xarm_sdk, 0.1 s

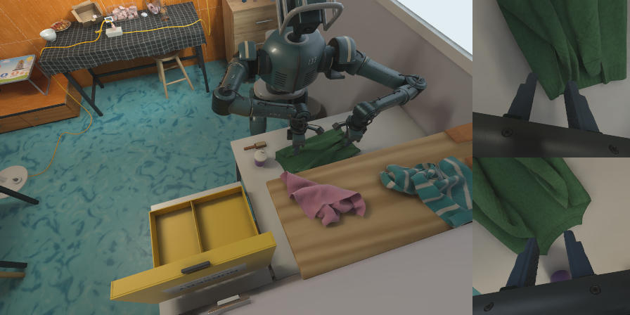R 407 -8 891, 18 8 -98, 98 -14 16, 32. L 367 241 886, -4 11 -99, -98 19 6, 34. Base. Camera 921 -278 1730, -50 0 -86, 4 100 -3
right.set_servo_cartesian([406.6, -7.6, 890.8, 170.5, -5.7, 83.1])
right.set_gripper_position(245)
left.set_servo_cartesian([366.9, 241.3, 886.3, 176.5, 5.8, -101.3])
left.set_gripper_position(263)
base.move(0.0, 0.0, 0.0)

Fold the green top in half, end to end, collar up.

right.set_servo_cartesian([393.8, -16.4, 897.7, 171.5, -6.7, 76.5])
right.set_gripper_position(269)
left.set_servo_cartesian([382.7, 222.4, 891.4, 176.7, 4.3, -108.3])
